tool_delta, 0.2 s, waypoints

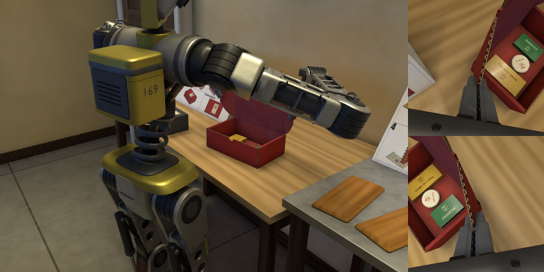R 300 485 1208, -13 82 56, 97 -1 23, 2. L 56 484 1447, 57 82 -11, -21 1 -98, 2. Base. Camera 1461, -1 42 91, 100 1 0

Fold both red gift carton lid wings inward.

R501483502484501522498 L498517502516500478498 B500500500
